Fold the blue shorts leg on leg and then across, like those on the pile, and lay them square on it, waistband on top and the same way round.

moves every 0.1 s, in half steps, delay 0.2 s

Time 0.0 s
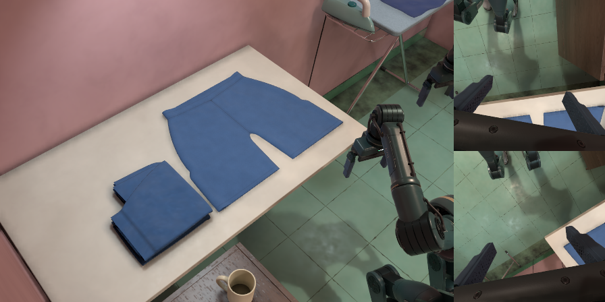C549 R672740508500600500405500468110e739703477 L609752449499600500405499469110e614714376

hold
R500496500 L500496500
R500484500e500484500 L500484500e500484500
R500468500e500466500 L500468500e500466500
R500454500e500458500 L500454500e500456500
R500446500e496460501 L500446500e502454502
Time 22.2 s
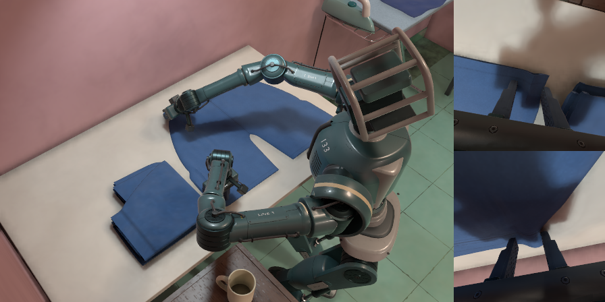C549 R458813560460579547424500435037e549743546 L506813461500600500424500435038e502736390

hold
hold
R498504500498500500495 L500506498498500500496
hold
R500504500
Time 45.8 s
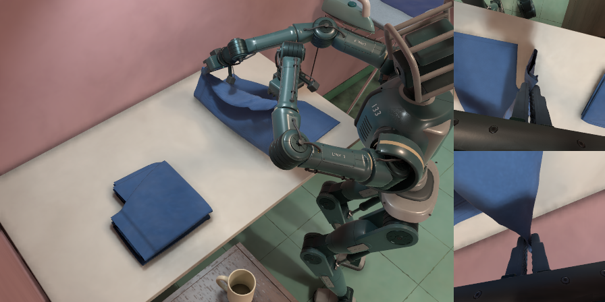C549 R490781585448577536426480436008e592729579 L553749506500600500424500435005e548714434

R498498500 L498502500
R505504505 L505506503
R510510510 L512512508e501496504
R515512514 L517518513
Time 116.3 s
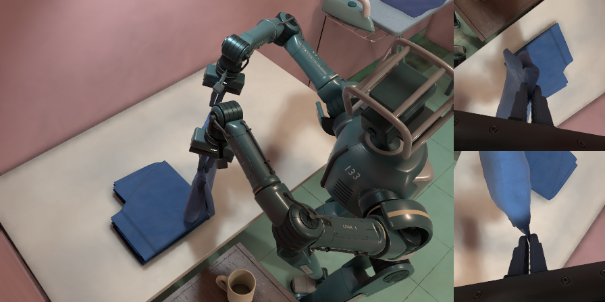C549 R500738496474597502404474507004e553710555 L494739437474597503404474510008e545706374

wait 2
R492498499500498502500 L497498496500498502500
R483498497501496506500 L493498495501494506500
R474498492501492508500 L488498492499492508500
R466496492500490510500 L486496490500490510500
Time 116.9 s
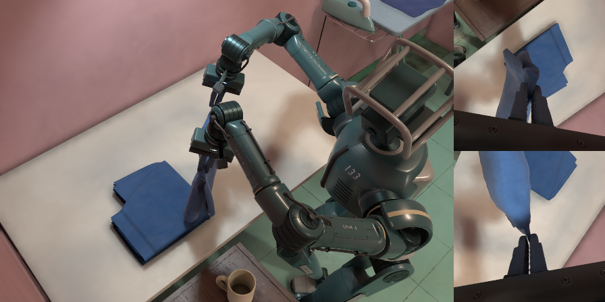C549 R499738496474596502404474507004e553710555 L493738437474596503404474510008e545706374

R458496491500490512500 L484496491500488512500
R454496490501488514500 L484496489500488512500
R453496488501486514500 L481496487500488512500
R453494488501486514500 L479496487501486514500
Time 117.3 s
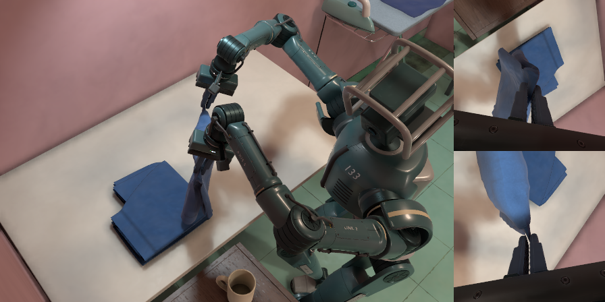C549 R492737495467594500406467500004e551710553 L490738435467594500406467503008e546706373

R453496488501488514500 L482498489499486514500
R453496486501488514500 L482498489499488514500
R455496486501488514500 L481496487500488512500
R455496486501488514500 L479496487500486512500
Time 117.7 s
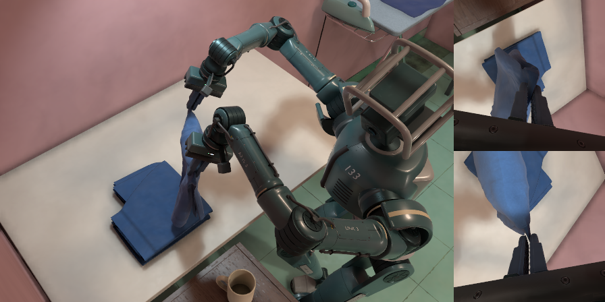C549 R481736492458590497410457491004e548711551 L486738432458590496410457494008e546705372

R455496486500488512500 L480498489501488514500
R454498484500488512500e489498486 L482498489501488514500
R454498484501490514500 L481498487498488513500
R456496483499490514500 L482498489496488513500
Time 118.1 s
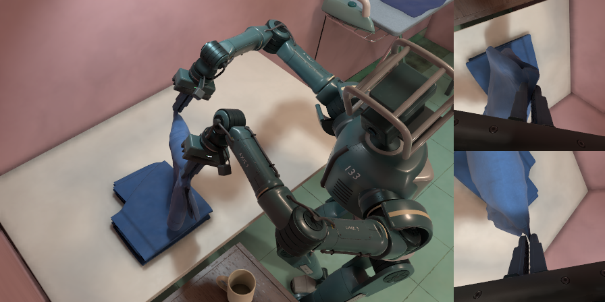C549 R471736489450586493416449482004e545712548 L482737430449586492415449485008e547705371

R456498483498490513500 L482498491496488513500
R456498483496490513500 L480500491496490513500
R456498482496492513500 L480500489496490513500e502492510
R456496482499492514500 L482498489496490511500
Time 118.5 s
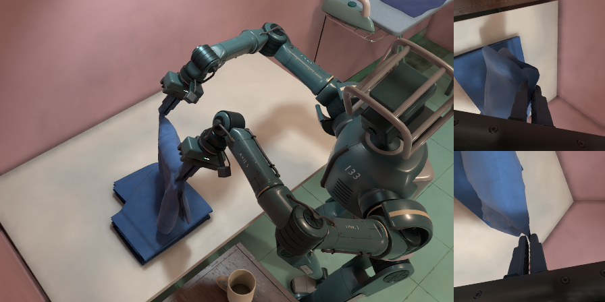C549 R461736485442581488423441476004e542713545 L478737427443581485422441479008e547704372

R458498481498490513500 L482496491496490511500
R458498481496492513500 L482498491496490513500
R456498482496492513500 L480500491496490513500
R458498479498490513500 L480500491496490511500
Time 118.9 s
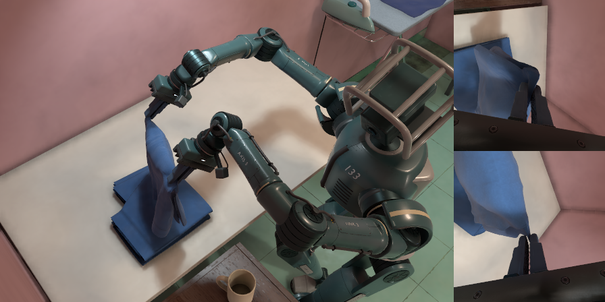C549 R452735481436575482430434472004e539715541 L473737425437575478429434475008e547703374

R458498481498492513500 L482498491496488513500
R458498479496492513500 L482498491496488513500
R458498479497490515500 L480498489496488513500
R460498479497490515500 L480498489496488513500
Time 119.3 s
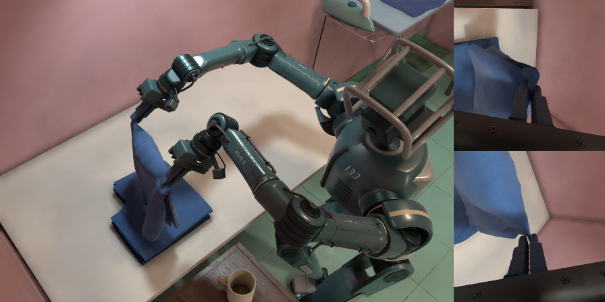C549 R442735476431568476439427469004e536717537 L469737423433568471438427471007e546704376

R462498480497490515500 L482500489494490513500
R464498480497492515500 L482500489494490513500
R464500478494494513500 L480500489494492513500
R461500477494496511500 L479500487494494511500
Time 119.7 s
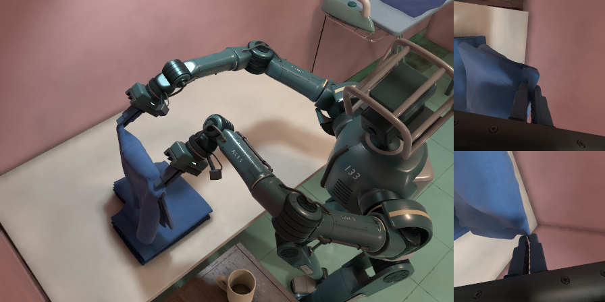C549 R433735471426560469449420467004e532721532 L465737421430561463448421469007e545705379

R461504477494496511500 L479502487494494511500
R463504476494496513500 L477504488494494511500
R466504480494498511500 L480504489494494511500
R468504481494498511500 L482504489494494511500
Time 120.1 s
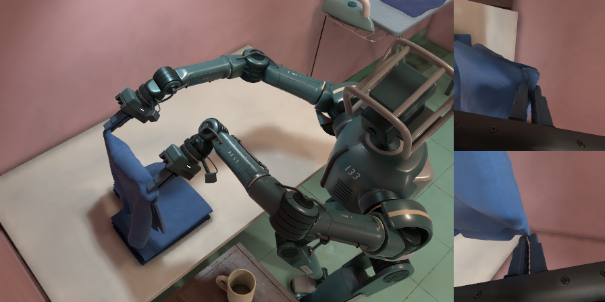C549 R425735466423552464458415469004e529724526 L460738418427553456457415470007e544706382

R474506482494496511500 L484506491494496511500
R479506484496496511500 L486506492494496509500e498502513
R483504487496498509500 L488504492495496507500
R486504490495500507500 L491502494495496507500
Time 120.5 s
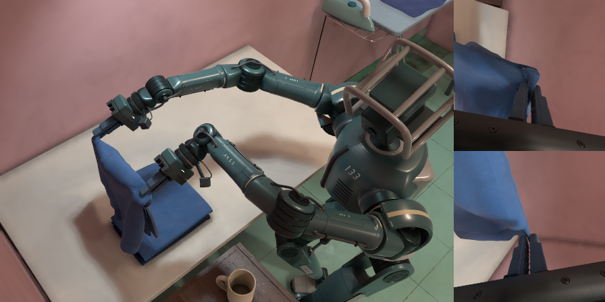C549 R418737462420544459466411471004e527728520 L455739416425545451465411472007e543709384

R491504496497500505500 L495502495
R495502497 L498502498499498504500
R498498498498500502500
L500500500
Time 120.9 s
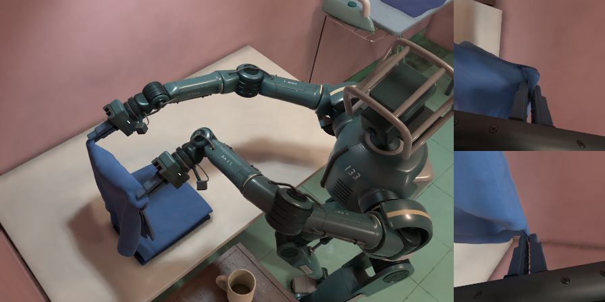C549 R414738460418539457470408474004e526730517 L453740414425540447469408475007e542709386

hold
hold
hold
hold
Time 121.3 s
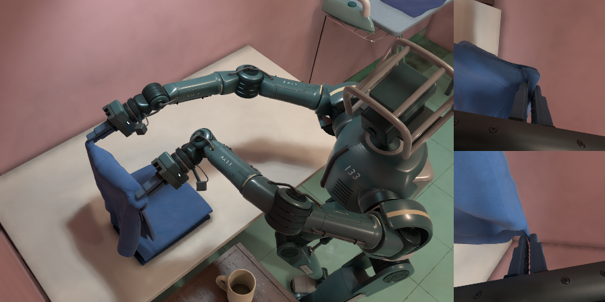C549 R414738459418538457471408474004e526731517 L453740414425539447470408474007e542710386

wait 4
R497500496 L497500496
R493504493500500502500 L492504491
R488508488500502502500 L488508488498500502500
R485514486500504502500 L485512486498502502500
R485520486501506504500 L486520488
R490524492 L490524492498502502500
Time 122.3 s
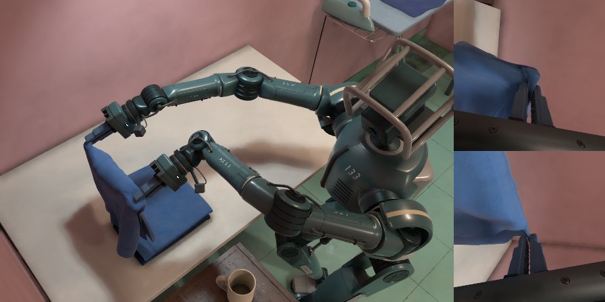C549 R413739458417537458472408474004e525731514 L452741413425538447471408475007e542710386

R500526502 L500526502
R510526510500498498500 L512526508500498500500
R517526515500496498500 L517522513502498498500
R519524515500494498500 L517522515
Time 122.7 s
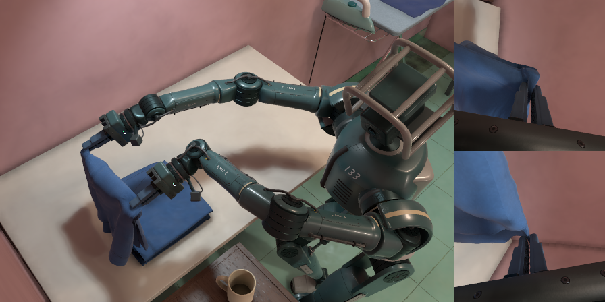C549 R411744456416536460473407475004e524733511 L450747411423537448471407476007e540713385

R519522515499494496500 L519522515500498498500
R519520517499494496500 L519520515500496498500
R520520519 L521520516
R522518518500496498500 L522518518502498500500e500500510
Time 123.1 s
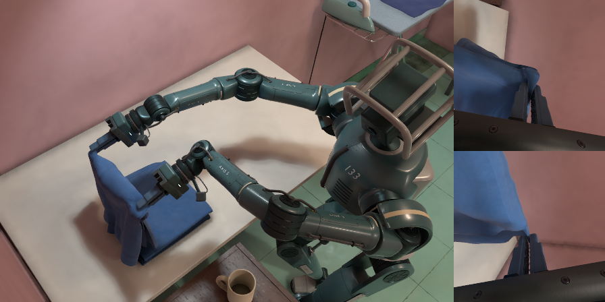C549 R415750460418538457471408474004e526736519 L453752414425539447470408475007e540715386

R523518516499494496500 L522516518502498498500e500498512
R522518518 L522516518e500500512
R522518518500496498500 L521516516
R522518518500496498500 L521516516500498500500
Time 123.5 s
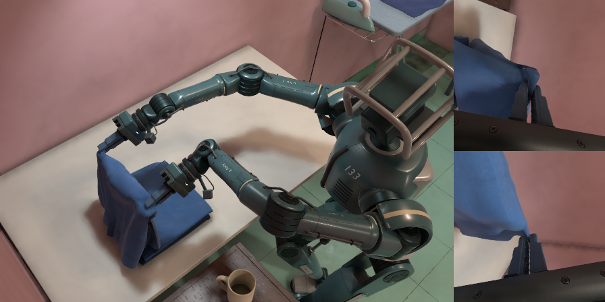C549 R419754464421539454470408473004e528738528 L458756418426540446469409474007e539715388

R522516518500496498500 L522516518502498498500
R522518518501496496500 L520518519502498498500
R521520516501496496500 L519518515
R521520516500496498500 L521520516500498498500
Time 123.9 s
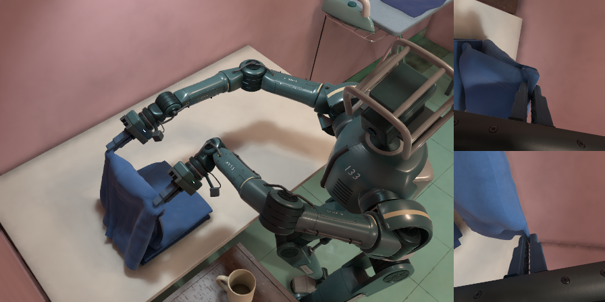C549 R424758468422540452470409472004e530740535 L462760422427541445468409473007e539716390

R519518517500496498500e515502526 L521518516502498498500
R519518517 L519518517502498498500
R519520517502498498500 L519518515
R519524517501496496500 L519520517502500498500
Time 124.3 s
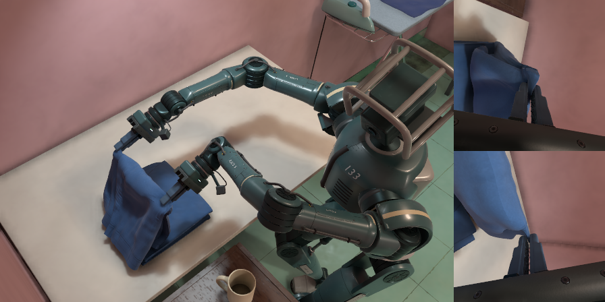C549 R428762472425542449469410471004e533741540 L467764426429543445467410472007e539718393

R519518515 L517516515
R517514513500498498500 L514514512500498498500
R512510508500498498500 L510510508
R505506505 L505506505
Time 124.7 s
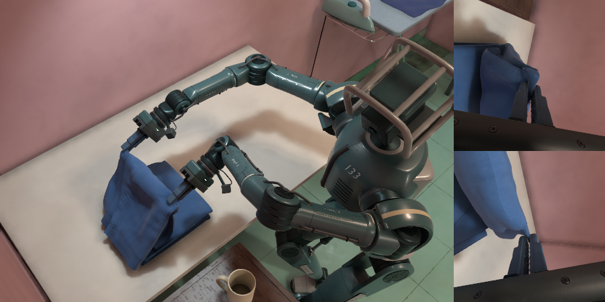C549 R432767475427544448467410470004e536742545 L471768429429545445466410471007e538720394

R502504502 L504504501502500500500
hold
L500498500
hold
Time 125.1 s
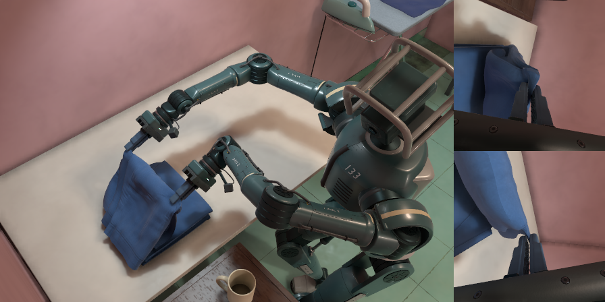C549 R434768476428545448467411470004e537743547 L472770430430545444466411471007e538721396

hold
hold
R505502503500498500500 L505502503
R507504507 L507506507
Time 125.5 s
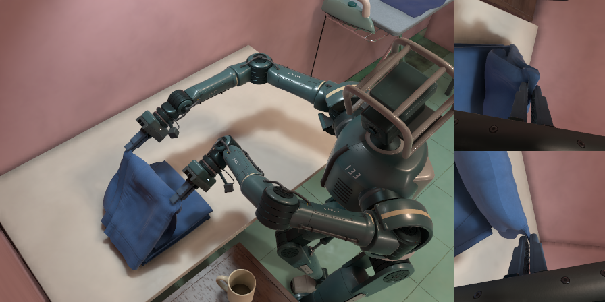C549 R434769476428545448467411470004e537743547 L472770430430545445466411470007e538721396

R512508510500498498500 L510508508
R514512512500498498500 L514510510
R517514513500498498500 L517514513500498498500
R517516515500496498500 L517514515502498498500
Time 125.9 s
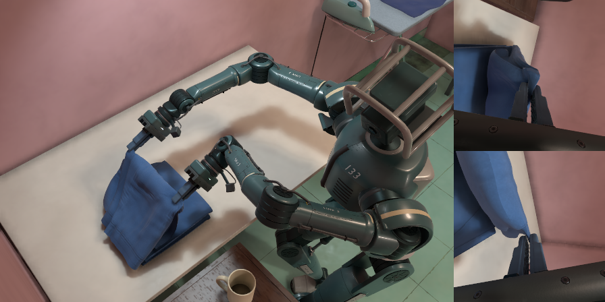C549 R436770478429545447466411469004e538743548 L474771432430545444466411470007e538721396

R517516517500496498500 L517514515
R519518515499496496500 L517516515502500498500
R517516515 L517518513
R517518515502496498500 L519518513e502504514
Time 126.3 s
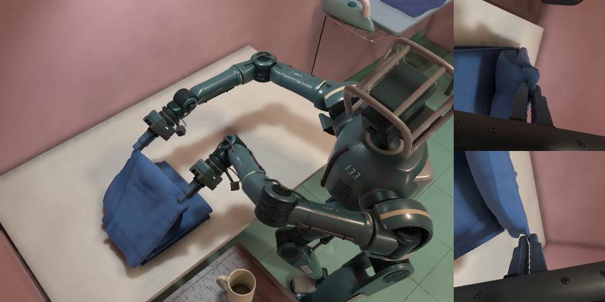C549 R440774481431546445466411469004e541745552 L477774435431547444465412469007e538723399

R517520515502496498500 L519518513500498498500
R517520513499498496500 L517516513502498498500
R517518513499498496500 L515518514
R517520513502498498500 L515520514502500498500
